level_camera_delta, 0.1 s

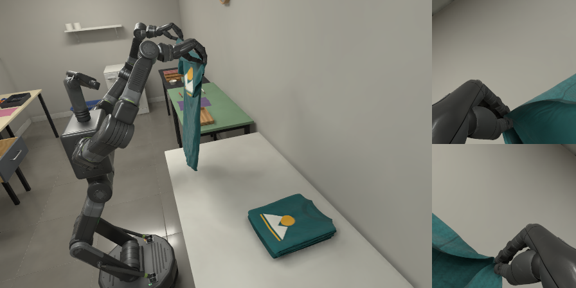R -69 216 1066, 66 68 31, 62 -73 29, 0, tips 16 37 125, 21 50 126, 8 49 126, -11 42 119, -28 49 109. L -211 190 1530, 74 68 5, -67 74 -6, 0, tips 15 -40 125, 22 -51 126, 4 -49 126, -12 -47 122, -28 -49 109. Base. Camera 1817, -4 50 87, 100 7 0

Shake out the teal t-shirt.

R507485501500500499501t504542477i497477488m497489494r500500500l500500500 L507485502500499499500t505460477i497524488m501512493l500499500 B500500500
